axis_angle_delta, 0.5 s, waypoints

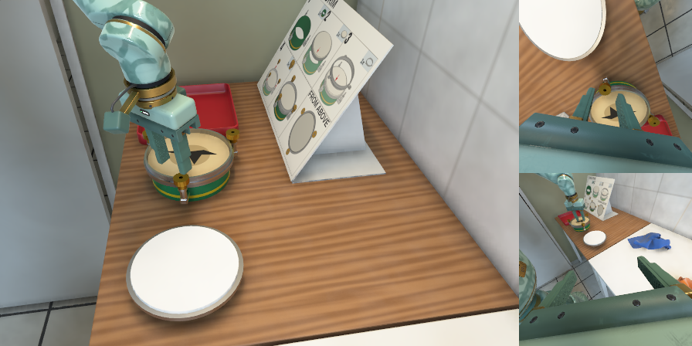R 361 -187 276, 35 81 -47, 94 -34 11, 110. L 423 385 114, 7 9 -99, -83 56 -1, 39. Base. Camera 570 -142 504, -1 79 -62, 100 2 0

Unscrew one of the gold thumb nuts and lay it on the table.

right position: 0.0 0.0 0.0; rotation: -0.89 -0.45 -0.03 0.3
left position: 0.6 0.8 0.2; rotation: -0.08 0.14 -0.99 36.9
base: 0.0 0.0 0.0
